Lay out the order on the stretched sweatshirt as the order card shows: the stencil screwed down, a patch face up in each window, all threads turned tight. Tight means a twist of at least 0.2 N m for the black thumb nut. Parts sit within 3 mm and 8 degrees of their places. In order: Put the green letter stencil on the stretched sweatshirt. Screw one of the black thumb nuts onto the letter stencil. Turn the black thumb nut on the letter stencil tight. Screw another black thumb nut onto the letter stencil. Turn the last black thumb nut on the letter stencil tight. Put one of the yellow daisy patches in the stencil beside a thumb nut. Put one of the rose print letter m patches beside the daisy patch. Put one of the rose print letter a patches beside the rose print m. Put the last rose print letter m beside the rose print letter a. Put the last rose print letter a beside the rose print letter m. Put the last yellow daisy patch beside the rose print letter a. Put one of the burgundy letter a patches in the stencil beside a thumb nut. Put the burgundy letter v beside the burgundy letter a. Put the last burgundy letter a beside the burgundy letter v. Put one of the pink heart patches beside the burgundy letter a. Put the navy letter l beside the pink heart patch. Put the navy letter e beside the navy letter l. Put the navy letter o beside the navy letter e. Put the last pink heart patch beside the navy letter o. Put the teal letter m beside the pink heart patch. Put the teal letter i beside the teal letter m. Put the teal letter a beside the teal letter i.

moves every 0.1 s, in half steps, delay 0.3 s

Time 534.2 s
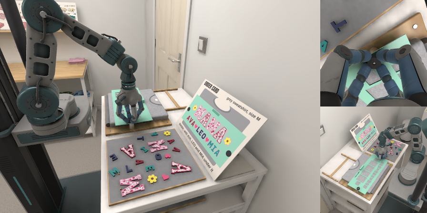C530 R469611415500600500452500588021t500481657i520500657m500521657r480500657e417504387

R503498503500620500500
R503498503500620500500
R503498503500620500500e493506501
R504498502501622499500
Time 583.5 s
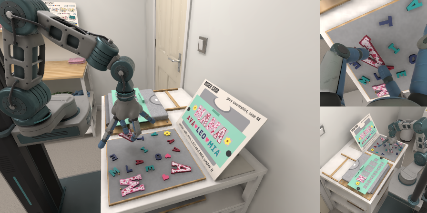C530 R473604381501600500569499428032t500475657i618500644m500526657r384500645e411504377

R481498652500452500500e525506542
R480500650501452501500e534510550
R478502652501452501500e541510557
R481502652501452501500e545512565
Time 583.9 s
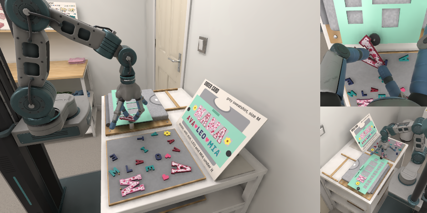C530 R470602411501600500589499455032t500475657i618500644m500526657r384500645e411502383

R482500651501452501500
R481498646503452500500
R483500631501454499500
R486500607501456499500
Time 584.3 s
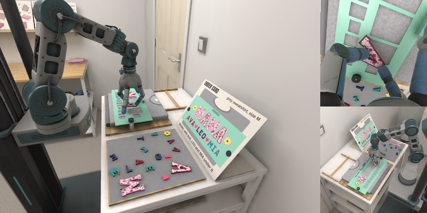C530 R466602443500600499599500489032t500475657i618500644m500526657r384500645e420505395

R489506574503464500500
R495518542503478500500
R499526520501490499500
R501530507500496500500
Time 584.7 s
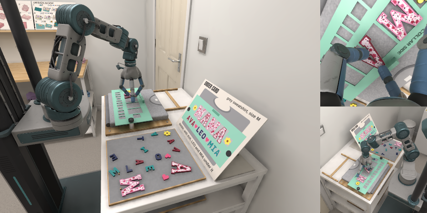C530 R463602469500600499598500522032t500475657i618500644m500526657r384500645e428508411

R500526500
R500520497
R500510500
R500504500
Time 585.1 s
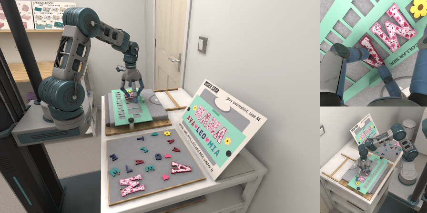C530 R462607473500600499596500530032t500475657i618500644m500526657r384500645e431510416

hold
hold
hold
R500502500
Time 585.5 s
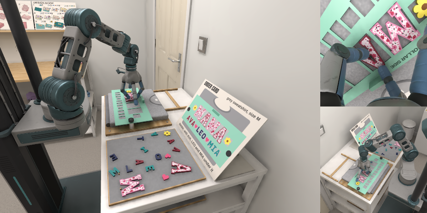C530 R462610473500600500596500529032t500475657i618500644m500526657r384500645e432511417

R500504500
R500504500
R500504500
R500506500
R500508500
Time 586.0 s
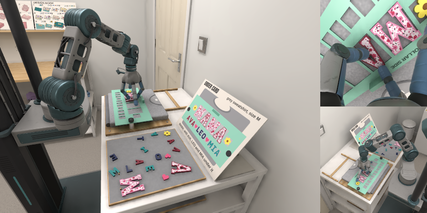C530 R462610473500600500596500529032t500475657i618500644m500526657r384500645e432511417

hold
hold
hold
Rt500502499r499500499
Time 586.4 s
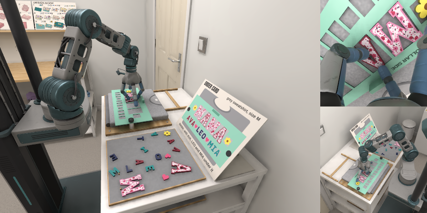C530 R462611473500600500596500529032t500475657i618500644m500526657r384500645e432511418

Rt500498500i503500498m500500499r496500497
Rt500494500i505500495m500504500r494500495
Rt500493500m500506500r494500495
Ri504500496r495500496
Rm500504501
R500498500m500504501
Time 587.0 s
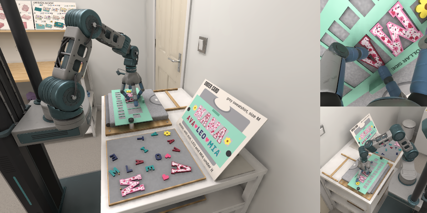C530 R462611473500600500596500529037t500472657i621500641m500527657r380500641e432511418

Ri501500499m500505501
R500492500m500505501
R501484501
R503478494
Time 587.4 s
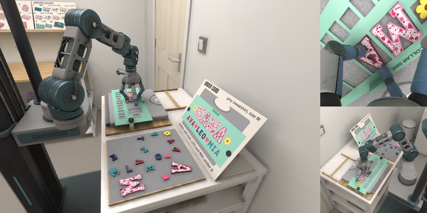C530 R462611473500600500596500529042t500468657i623500639m500529657r376500639e432511418

R502478482m500499500
R505476458500502500500
R509472430500504500500e473486443
R514474402500512500500
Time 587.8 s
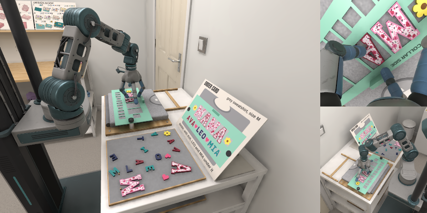C530 R463608472500600500596500529047t500468657i624500638m500534658r376500638e431510416

R517482379500524500500
R521492368500536500500
R521498362499544501500
R520500361499546501500
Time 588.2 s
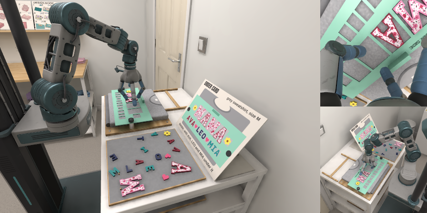C530 R465603455500600500597500523045t500468657i624500638m500532657r376500638e426507405

R520500361499546501500
R520500361499546501500
R521500362497546500500
R521500362497548500500
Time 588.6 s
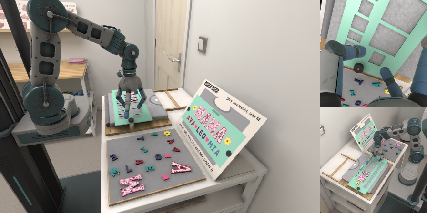C530 R468602430500600501600500496045t500468657i624500638m500532657r376500638e417504390

R521500362499548499500
R520500361500546500500
R521500362500546500500e505514466
R521504362497546500500
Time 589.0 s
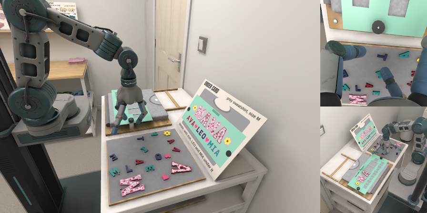C530 R473602397500600500591500458045t500468657i624500638m500532657r376500638e412503381

R520510361497548500500
R522524367499548499500
R519540372499546499500
R514548390497544500500
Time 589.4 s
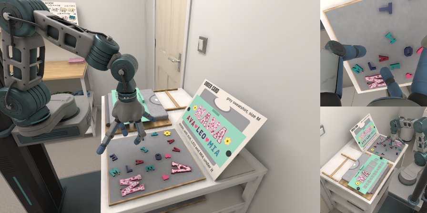C530 R476602371500600501575501433045t500468657i624500638m500532657r376500638e412505374

R513550416497540500500e535534461
R511542447499530499500
R506528473499516499500
R505514493499506499500
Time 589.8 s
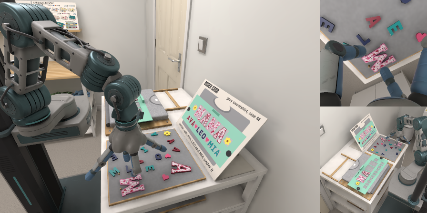C530 R480611342499600501544501410045t500468657i624500638m500532657r376500638e420510364

hold
hold
R499500501
hold
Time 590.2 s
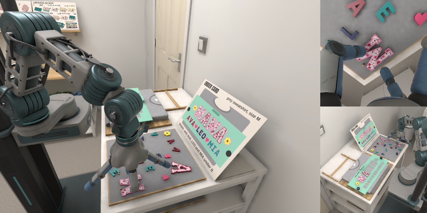C530 R481616336500600501534501406045t500468657i624500638m500532657r376500638e424514360

hold
R500508503
R498516504
R500520503
R500516500
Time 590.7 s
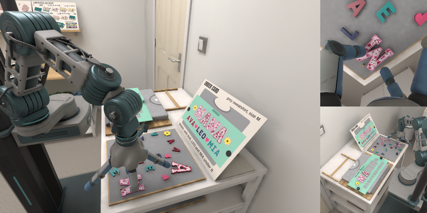C530 R481616336500600500534500406045t500468657i624500638m500532657r376500638e424514360

R499512501500502500500
R499508501
hold
hold
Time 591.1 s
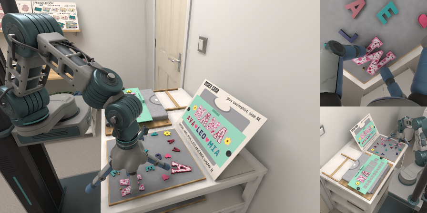C530 R481620337500600500534500406045t500468657i624500638m500532657r376500638e425515360

hold
Rt500504500m500495500
hold
Rt500504500m500495500
Rt500504500m500495500
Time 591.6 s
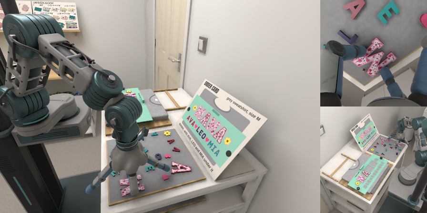C530 R481621337500600500534500406045t500468657i624500638m500532657r376500638e425515360

Rt500504501m500494500
Rt500499500m500494500
Rt500501499m500499499
Rt500504498i499500501m500494497r501500501
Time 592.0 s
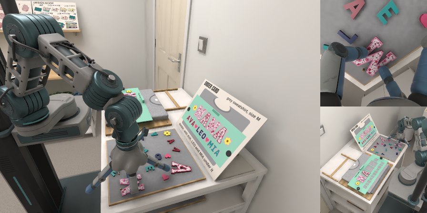C530 R481621337500600500534500406035t500473658i624500638m500527658r376500638e425515360

Ri496500503r503500503
Ri495500504r505500504
Ri495500505r505500504
R500500500i493500505r504500503
R500494500i493500505r506500505
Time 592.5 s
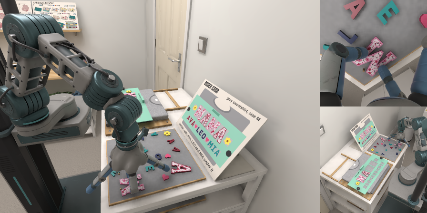C530 R481621337500600500534500406034t500473657i623500639m500526658r377500639e425515360

R500482500i496500503r506500505
R500462503500494500500i497500502
R499442511500486500500r501500500
R497432530500468500500r497500498
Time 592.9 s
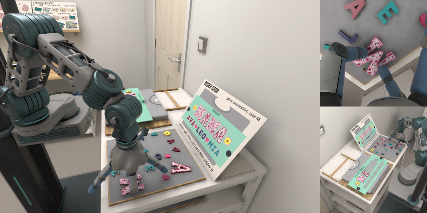C530 R481620337500600500534500406034t500473658i614500646m500526658r384500645e425515360

R493434555500444500500r498500499
R489450583500424500500r502500501
R485472608499412501500r500500499
R484488625499410501500
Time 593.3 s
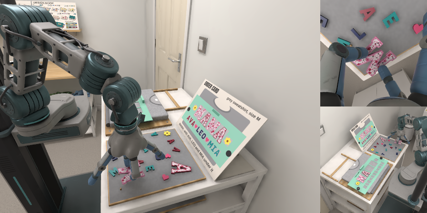C530 R480609340500600500544500410034t500473658i612500648m500526658r386500647e420511363

R482496632501410501500r502500501
R480500636501410501500
R480500636501410501500
R482500638501410501500e494500532
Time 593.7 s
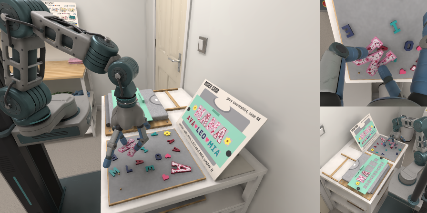C530 R477602364501600499591499459034t500473658i612500648m500526658r386500646e413505372

R480500636501410501500
R479500635501410501500
R483500636501410501500
R483500636500410500500
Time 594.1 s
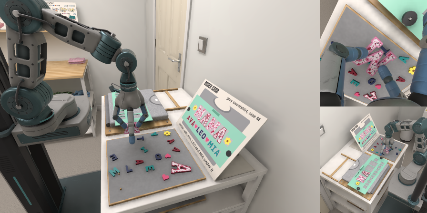C530 R474602390500600500599500517034t500473658i612500648m500526658r389500648e411503379

R480500636500410500500
R480500634501412501500
R481500631501412501500
R483506618503412500500e532514557
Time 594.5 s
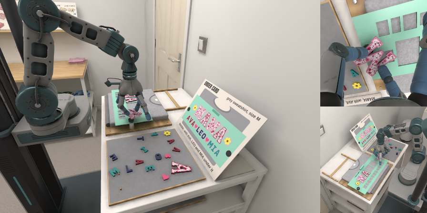C530 R470602422500600499560500580034t500473658i612500648m500526658r389500648e415503387

R487518596501416499500
R490526566501432499500
R495530539501456499500
R499526517501478501500
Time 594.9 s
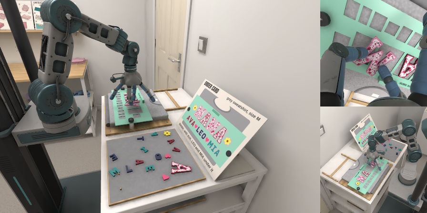C530 R466603449500600500499500600034t500473658i612500648m500526658r389500648e423505399

R500518506
R500510500
hold
hold
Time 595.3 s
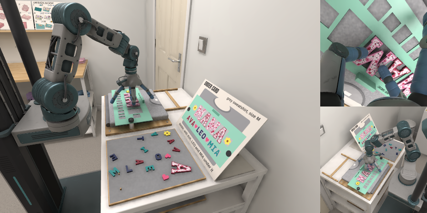C530 R465608456500600500471500596034t500473658i612500648m500526658r389500648e428507406

hold
hold
R501502501
R503504503
R503506503
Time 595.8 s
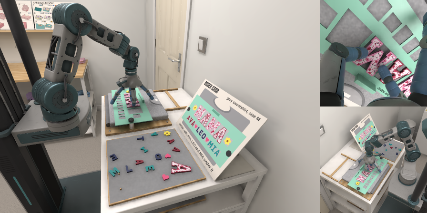C530 R465610456500600500470500596034t500473658i612500648m500526658r389500648e428508406

R500506500
R499506499
R500506500
hold
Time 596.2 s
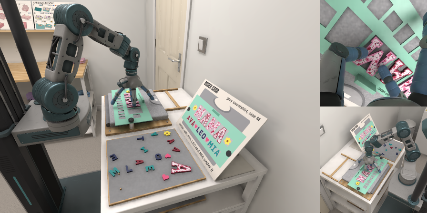C530 R465610457500600500471500596034t500473658i612500648m500526658r389500648e428508407

hold
R500502500
Rt500503499i503500498m500497498r497500498
Rt500499499i509500494m500501499r492500494
Rt500497500i510500492m500504500r490500493
Ri509500492m500504500r491500493
Rt500497501m500505501r494500495
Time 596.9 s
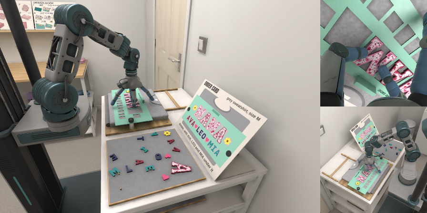C530 R465611456500600500471500596034t500473657i612500647m500526658r388500648e429508407

R501500499t500497501
R501498499m500501500
R500496500r499500499
R500488500m500499500
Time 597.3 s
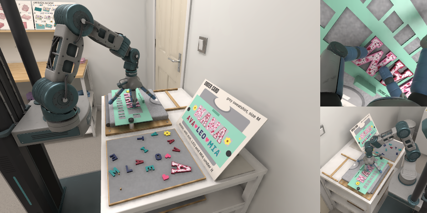C530 R465611457500600500471500596040t500471657i623500639m500530657r378500640e429508407

R501480499500502500500t500501500
R506478489500510500500
R514478477500520500500
R528474453500536500500
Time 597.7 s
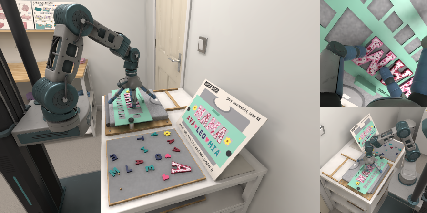C530 R465610456500600500471500596043t500469658i624500638m500531657r376500638e428508407

R543470431500550500500
R557478408500556500500
R565488393500556500500
R568498385500556500500
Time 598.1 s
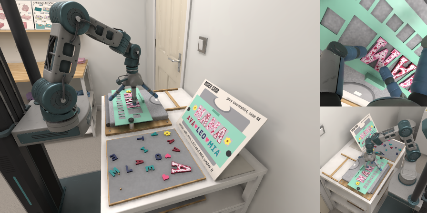C530 R468605451500600500485500599042t500470658i624500638m500530658r376500638e427506403

R570500383499558499500e510514467
R571500385497558500500
R570500383499556501500
R573500383500556500500
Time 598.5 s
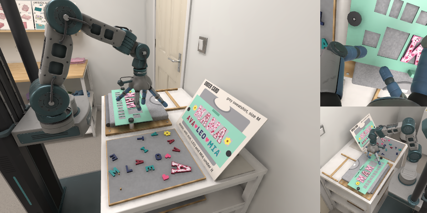C530 R479602433500600501521499598041t500470658i624500638m500530658r376500638e427505394

R573500383499558499500
R571500385499558499500
R570502386499556499500
R571508385499556499500
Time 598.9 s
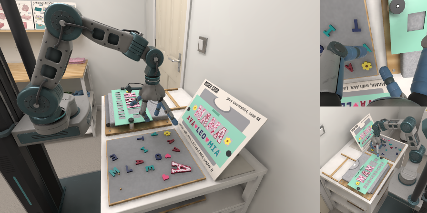C530 R494602408499600500560500580041t500470658i624500638m500530658r376500638e433509387

R570514386499556499500e556542460
R568532390499556499500
R562546398499556499500
R551550422499552499500
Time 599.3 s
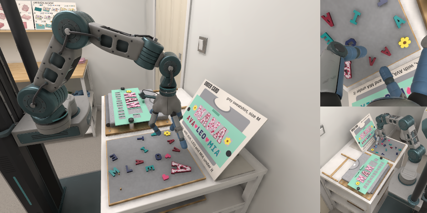C530 R511603380499600501590500544041t500470658i624500638m500530658r376500638e443514379

R538546444497544497500
R522534467497528497500
R509522486499514499500
R504510499
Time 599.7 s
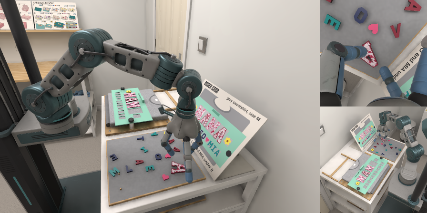C530 R523611358499600501600501505041t500470658i624500638m500530658r376500638e456525371

hold
hold
R499500501
hold
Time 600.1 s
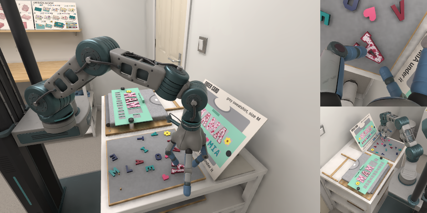C530 R526616354499600500600501490041t500470658i624500638m500530658r376500638e460528369

R499506501
R497514503
R498518504
R500516503
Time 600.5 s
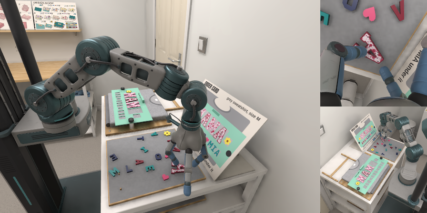C530 R526616354500600500600500491041t500470658i624500638m500530658r376500638e460528369

R500514500
R500510500
R500506500
hold
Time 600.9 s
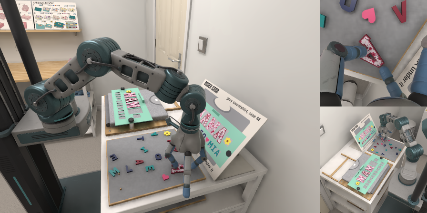C530 R526620354500600500600500491041t500470658i624500638m500530658r376500638e460529369

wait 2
Rt500506500m500495500
hold
Rt500506500m500494500
Rt500507499m500494499
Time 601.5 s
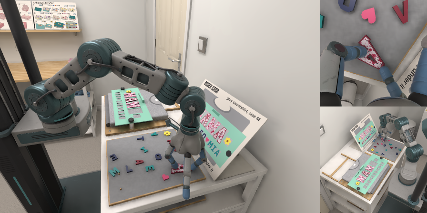C530 R526621354500600500600500491041t500470658i624500638m500530658r376500638e460529369

Rt500506500m500494500
Rt500503498m500496498
Rt500504497i497500502m500494497r503500502
Ri496500504r504500504
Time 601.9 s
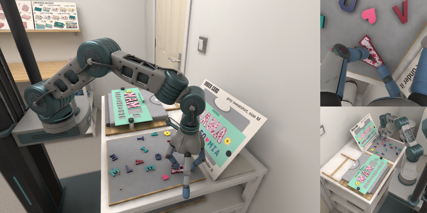C530 R526620354500600500600500491031t500475658i624500638m500526658r376500638e460529369

Ri494500505r506500505
Ri493500505r507500505
hold
R500500500i494500504r506500504
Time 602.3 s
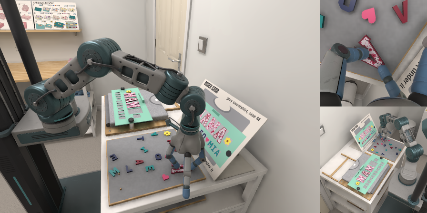C530 R526621354500600500600500491031t500475658i622500640m500525658r378500640e460529369

R500494500
R500482500
R498462504
R494442508500498500500e480478505
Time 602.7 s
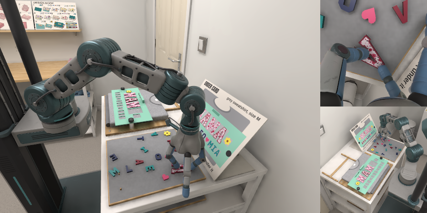C530 R526621354500600500600500491031t500475658i614500646m500525658r386500646e460529369

R486432523500496500500e471472510
R471434542500492500500
R457450569500488500500
R443470589500488500500
